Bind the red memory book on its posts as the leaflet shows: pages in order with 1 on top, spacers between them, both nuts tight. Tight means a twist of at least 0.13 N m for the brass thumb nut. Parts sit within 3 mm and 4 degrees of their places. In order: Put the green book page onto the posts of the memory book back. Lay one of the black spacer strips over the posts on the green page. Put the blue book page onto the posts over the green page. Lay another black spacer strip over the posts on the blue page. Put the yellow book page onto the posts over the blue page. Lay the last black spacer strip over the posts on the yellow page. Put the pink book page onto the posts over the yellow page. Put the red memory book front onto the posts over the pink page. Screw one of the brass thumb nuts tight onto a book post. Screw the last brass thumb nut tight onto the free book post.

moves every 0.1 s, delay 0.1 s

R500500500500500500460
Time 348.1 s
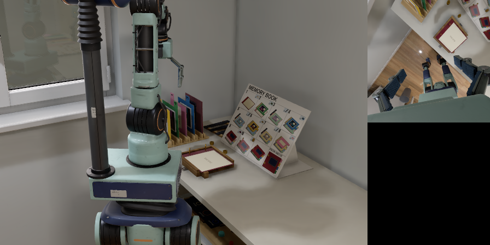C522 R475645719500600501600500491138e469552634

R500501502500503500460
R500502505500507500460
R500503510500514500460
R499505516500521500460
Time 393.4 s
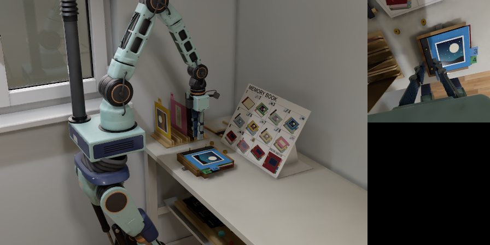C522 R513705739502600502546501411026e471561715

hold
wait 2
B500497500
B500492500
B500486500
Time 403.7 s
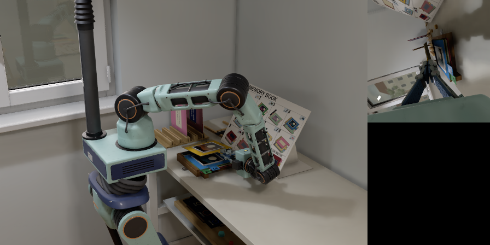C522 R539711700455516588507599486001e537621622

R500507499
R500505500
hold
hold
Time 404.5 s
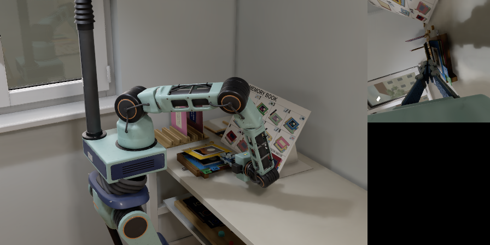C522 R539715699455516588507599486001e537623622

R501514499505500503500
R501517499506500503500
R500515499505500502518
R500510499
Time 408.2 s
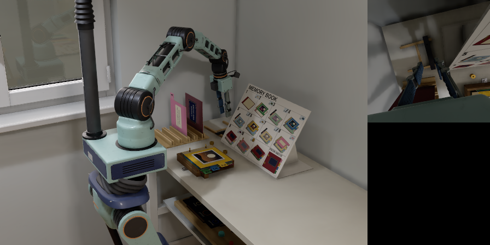C522 R547705805515598512554502416038e495600725

R506506501
hold
hold
hold
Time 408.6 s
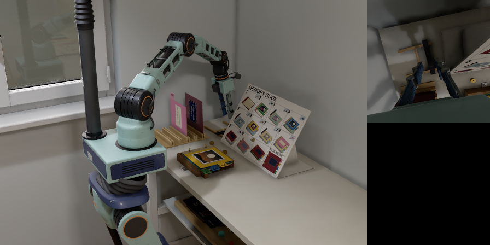C522 R549707806517598511554500416038e496606728

hold
R501507501
R502515502
R504525502
R505529503501501500500
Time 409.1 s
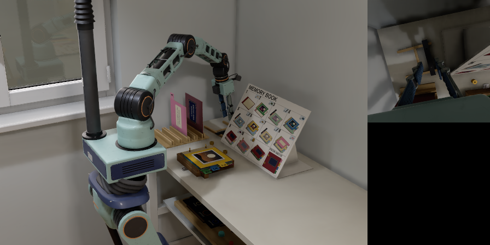C522 R550710806518598511554500416038e496608728

R505529503
R504524503
R503520502
R502515502
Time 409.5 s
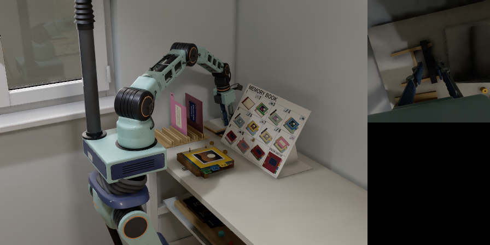C522 R552722807518598511553500415038e498618731

R502508501
hold
hold
R500499500500500500462
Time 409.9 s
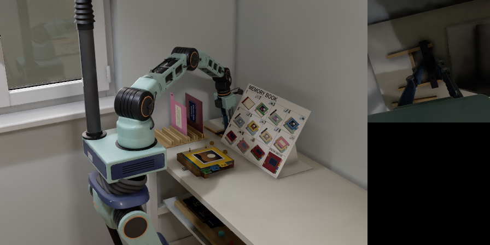C522 R553726808518598511553500415038e499621731

hold
hold
hold
hold
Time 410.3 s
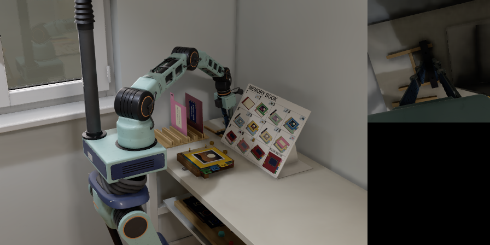C522 R553726808518598511553500415023e499621731

hold
hold
hold
R500491500
R498480499500499500500
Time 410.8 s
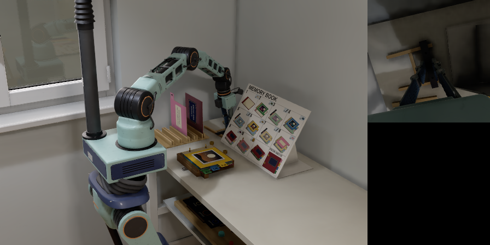C522 R553726808518598511553500415021e499621731

R490468491500496501500
R481460482500493501500
R473459472500491501500
R468464465500491501500
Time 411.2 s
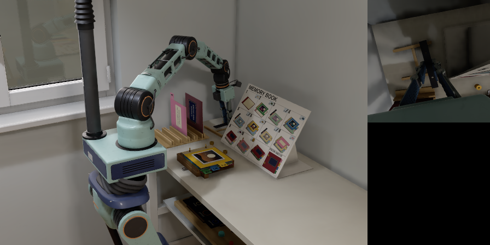C522 R549713804517598513558501419021e497606727

R466473459500494502500
R467480454
R471489449499501501500
R475497446498504501500
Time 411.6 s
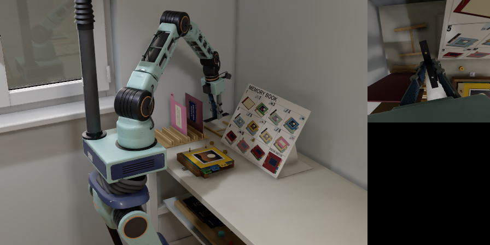C522 R534700786514598516565503424021e489581713

R481504443498507501500
R485508442498509500500
R488511441497509500500
R490512443497509500500
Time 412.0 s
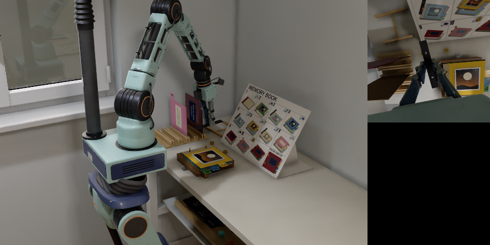C522 R525701762516598514558502419021e482568701

R492514450498508500500
R494515461499507500500
R497516477499504500500
R499516489499502500500
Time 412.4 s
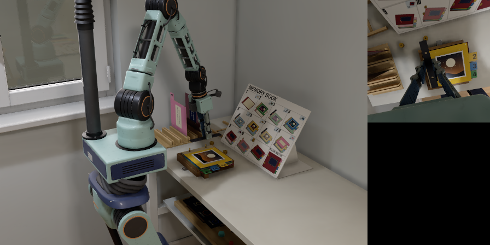C522 R522706742517598510549500413021e479565696

R500510496
hold
hold
hold
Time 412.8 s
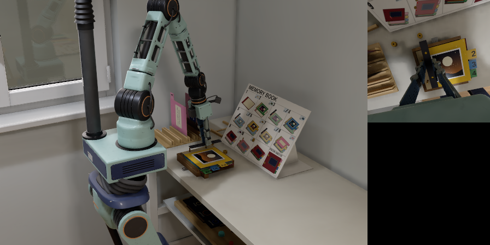C522 R521711737518598509546500411021e480566699

hold
hold
R494500502
R487500504
R482500506501501499500
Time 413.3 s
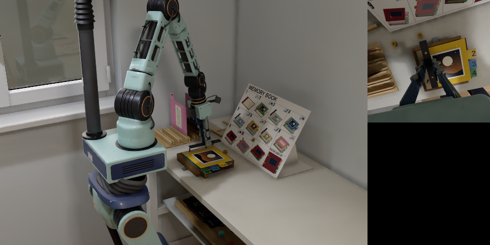C522 R520711737517598509547500412021e479566699

R483501506
R488505504501500500500
R494509502
R499509501
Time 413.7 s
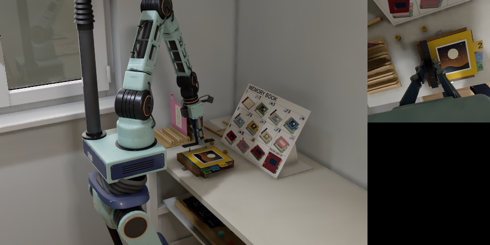C522 R513712740519598510546500411021e474566701

R500507501
R500504500
hold
hold
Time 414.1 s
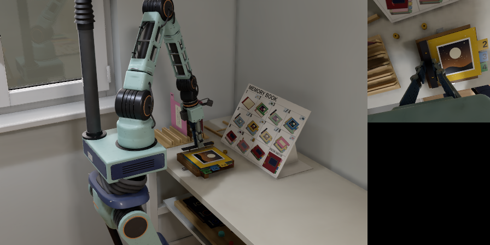C522 R513715740518598510546501411021e476568704

R500505500
R500509500500500500511
R500507500
hold
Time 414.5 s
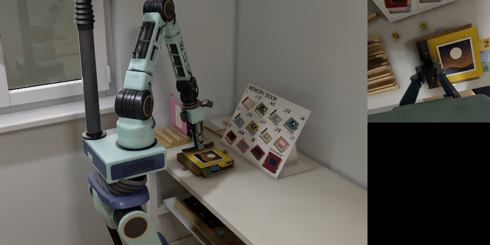C522 R513717740518598510546501411021e476569705

hold
hold
hold
R500491500
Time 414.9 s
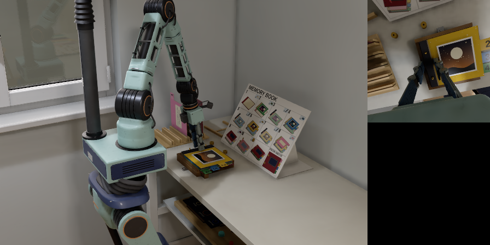C522 R513718740518598510546501411032e476569706

R500480501500500500494
R496465505500497500500
R491455511499491500500
R482459521497483501500
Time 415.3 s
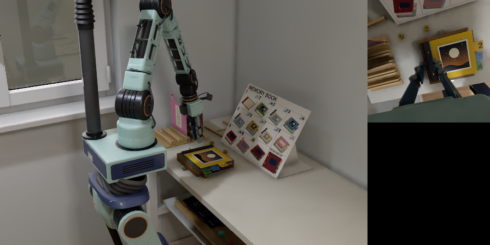C522 R512706741518598511549501413026e473564699

R475470530496476501500
R472475536496473500500
R470476536496473500500
R470476535496473501500
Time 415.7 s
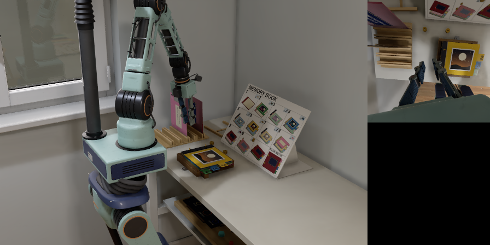C522 R501692755514598511577496436026e469560691

R471477534496473502500
R472476535497473501500
R471476535497473501500
R471477534496473501500
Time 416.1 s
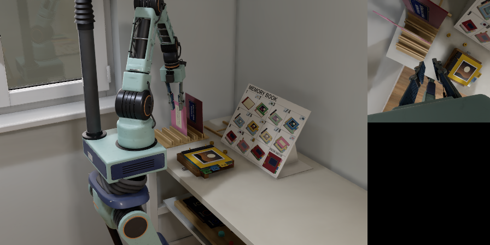C522 R488682770509599510596494473026e468560693

R471477535496472501500
R471476535497472501500
R472476534497474501500
R472477534497474501500
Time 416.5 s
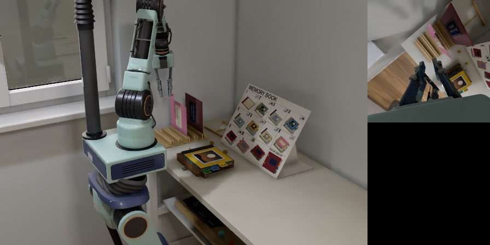C522 R476672783505600506599495510026e468564700

R474480532497476501500
R481485523498482501500
R487490515499488500500
R494495507500494500500
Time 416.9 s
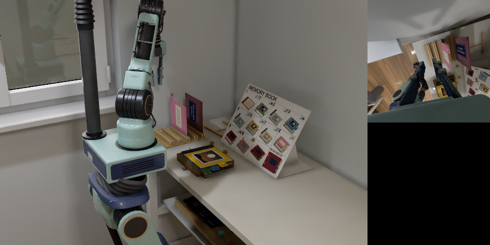C522 R465663797502600502589497546026e468571710

hold
hold
hold
R508502504
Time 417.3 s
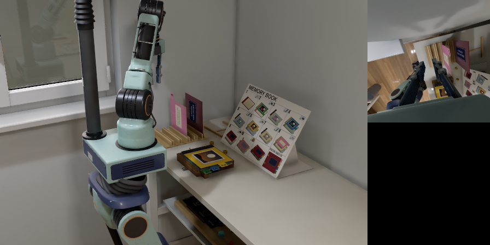C522 R464662798502600502587497549026e468572711

R518505509
R531511516
R539515521
R534519518
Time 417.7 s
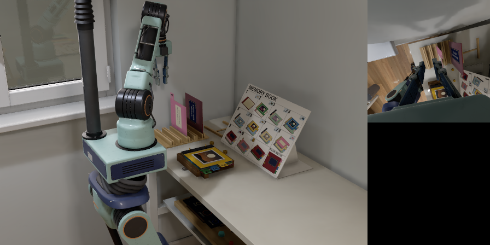C522 R473665803502600502587497549026e471575715

R524522512
R512524507
R506525504
R502523502
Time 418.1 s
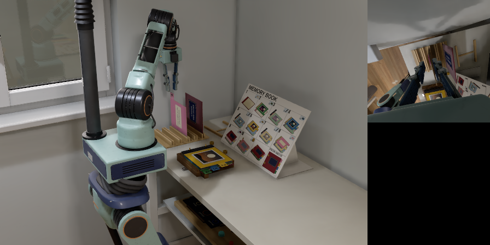C522 R482674808502600502587498549026e476583721

R500518500
R500510500
R500503500
hold
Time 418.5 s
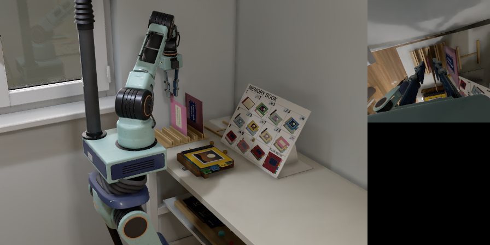C522 R483682809502600502587497549026e477586723

R500499500500500500474
hold
R500500500
hold
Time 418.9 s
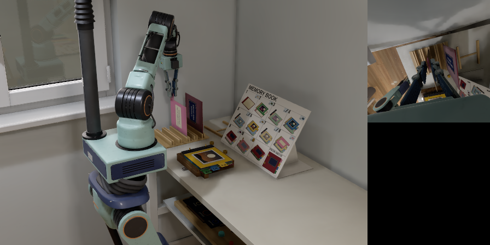C522 R483682809502600503587497549009e477586723

hold
hold
hold
hold
R500489500
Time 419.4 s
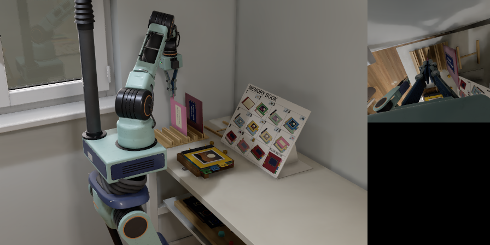C522 R483682809502600503587497549001e477586723

R500477498500501501500
R505462490501504504500
R511458478502507509500
R520475463504512515500
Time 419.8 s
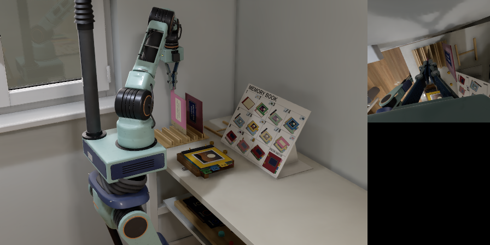C522 R484672807500600503588499547001e478582719

R528499452505516521500
R532510447506518523500
R532512446506519523500
R531512447506519523500
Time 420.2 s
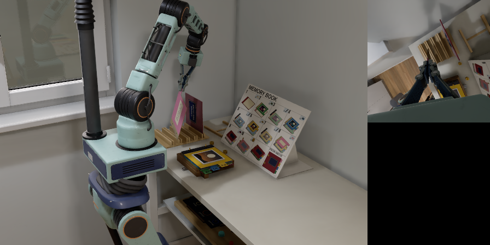C522 R497669784471594517594525524001e490570698

R532513447506518523500
R533513447506518523500
R532513447506518523500
R532514448506518523500
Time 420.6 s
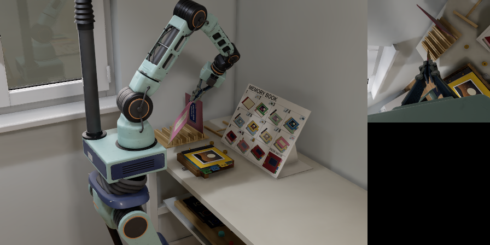C522 R511674761448577538583555502001e504569679

R533516447506519523500
R533517447506518522500e535527462
R533518448506518522500e534533462
R533521449506518522500
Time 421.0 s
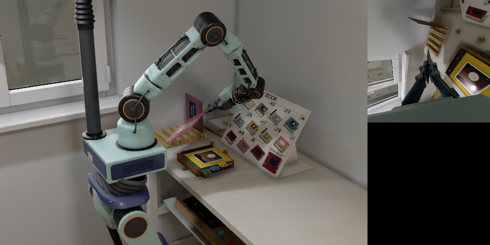C522 R526681737440552561558581488001e519578661

R532523450506517522500
R532525451506517521500
R530528453505517519500
R525531461504514516500
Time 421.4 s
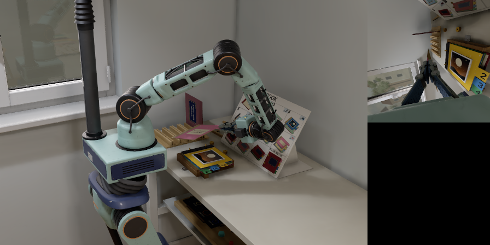C522 R540692715446526580525596486001e533598642

R518533471504510512500
R510530485502506507500
R504524495
R500514500
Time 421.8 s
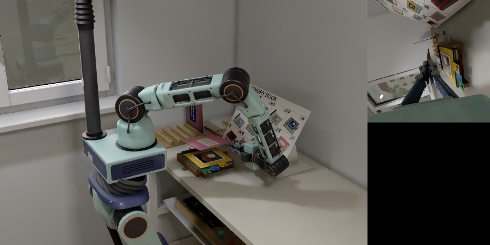C522 R547705704454514588507599488001e539618631

hold
hold
hold
hold
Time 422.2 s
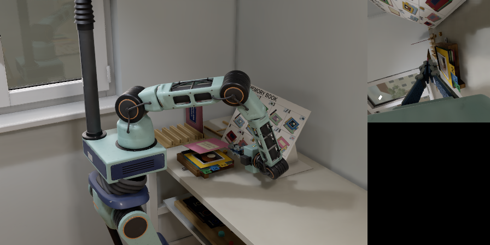C522 R547708704454515588508599488001e539620631

hold
R501505500500500501500
R501511499499500501500
R501513499499500501500
R500511499
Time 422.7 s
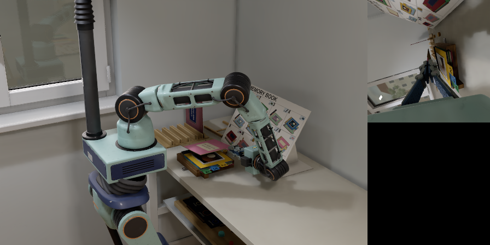C522 R547710704454515587507599487001e540622631

R500509500
R500507500
R500505500
hold
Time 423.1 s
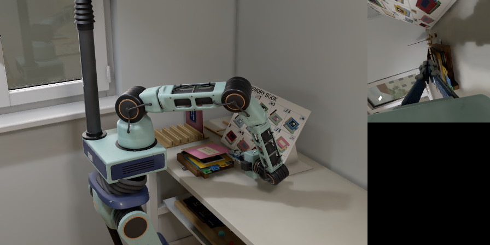C522 R547714704454515587507599487001e541626631

hold
hold
R500505499502500501500
R500511499504500503500
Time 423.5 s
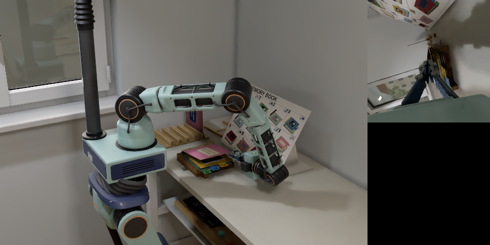C522 R547715704454515587507599487001e541626631

R501513499506501504500
R501512499506501503518
R500507499
hold
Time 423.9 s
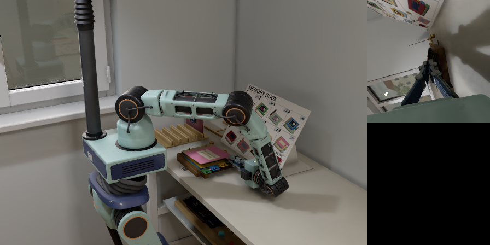C522 R548720703454506588502600495008e542637630

R500500500
hold
hold
hold
R503500495
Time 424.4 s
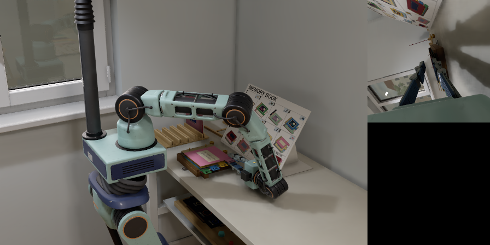C522 R547721703454506589502600495024e542638630

R506500489
R509498483
R509493482500500500503
R505477489500499499500
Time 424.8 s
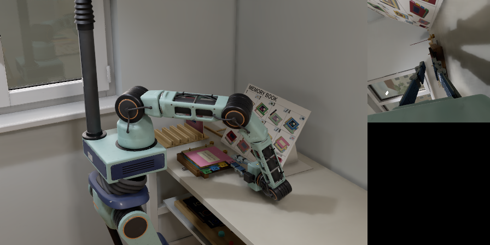C522 R550720698454506589502600494024e541639628

R499461501499497497500e498461504
R487461520497492490500e497447517
R476468537496488484500e496445529
R470474547495485482500
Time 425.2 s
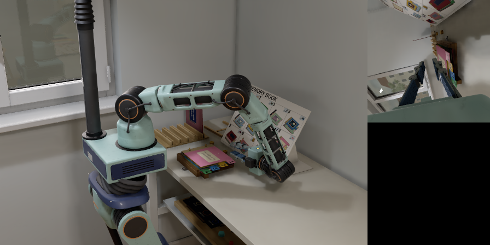C522 R547705702448514584514599492027e540623630

R469479548494484481500
R469481549494484480500
R469482549494484480500
R469481549495484480500
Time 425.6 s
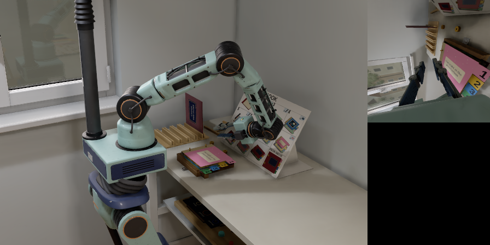C522 R534696724438538568544589490027e535600647

R469480549495484480500
R469481549494485480500
R470482549494485480500
R470481549494484480500
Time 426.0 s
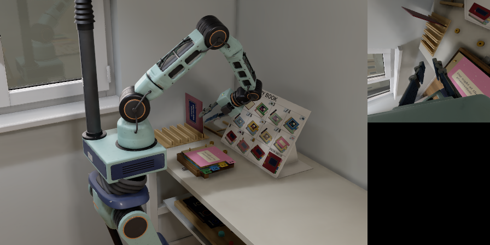C522 R520687746439563549571571497027e522582665

R470480549494484479500
R470480549495485479500
R471481549495485480500
R471481549494485480500
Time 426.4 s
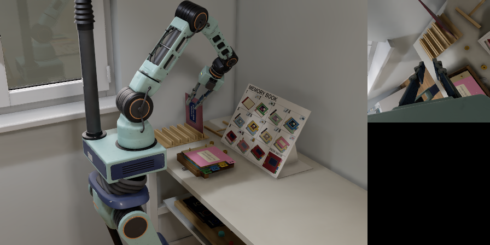C522 R507678768453583529588546512027e505571682

R471481550494485480500
R470481549495484480500
R471481549495484480500
R472481549495485480500
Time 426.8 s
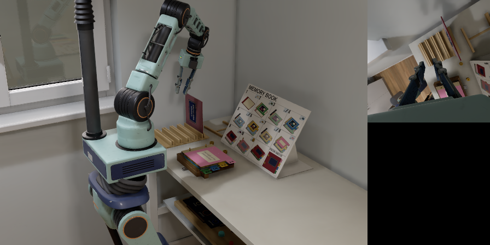C522 R494670789476596511593520531027e491571700

R473482546496486481500
R479487535497490485500
R486491522498493490500
R494496510
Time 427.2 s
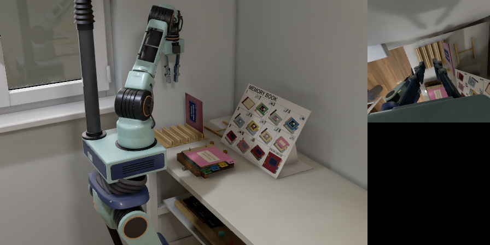C522 R483662807499600502588499547027e477580717

R499499503500499499500
R501500500
hold
hold
hold
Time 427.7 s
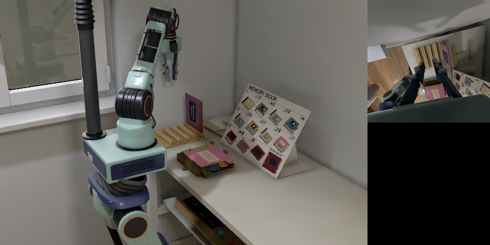C522 R482662809502600502587498549027e475582720

R509503496500500500495
R520507491
R535511485
R545514480501500501500
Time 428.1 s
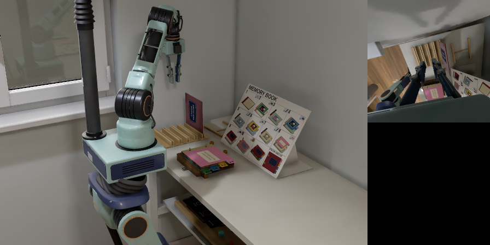C522 R488664806502600502587498549022e477581719

R551517477
R551518477
R539520483
R525522489
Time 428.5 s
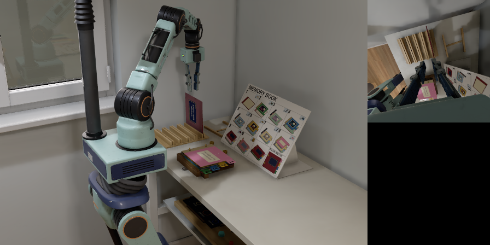C522 R508671797501600503587498549022e487579713

R514525494
R507526498
R502524500
R500519501500500499478
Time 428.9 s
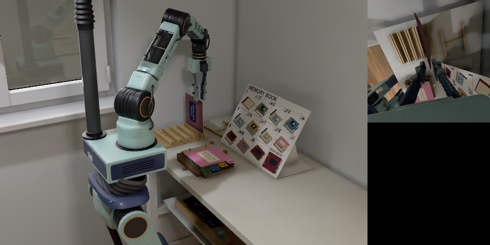C522 R516683794501600502587498549022e491582713

R500511500
hold
hold
hold
